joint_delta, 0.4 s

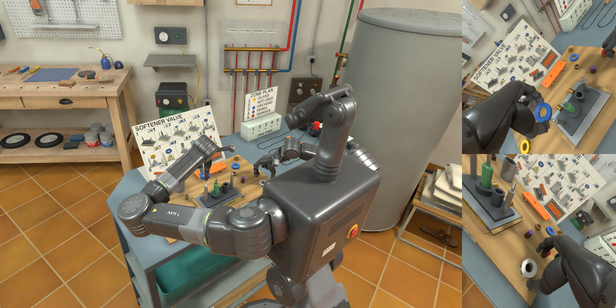R joints 24 55 -34 122 42 -70 31, 420 -236 60, 0 0 -100, 95 30 0, 61, tips 15 9 124, 24 85 126, 6 85 125, -10 40 66, -21 39 60. L joints 74 34 -70 113 51 -81 52, 472 58 178, 0 0 -100, -93 37 0, 38, tips 15 -17 124, 24 -70 125, 6 -71 125, -9 -40 58, -21 -40 53. Torso joints 347. Base. Camera -308 538 908, 65 -51 -57, -60 -80 3

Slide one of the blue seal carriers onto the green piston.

R501500500501500499500501t500500500i500499500m500500500r500500500l500500500 L498442469485481514505485t501488498i499506499m500504499r499499499l500499498 B500500500
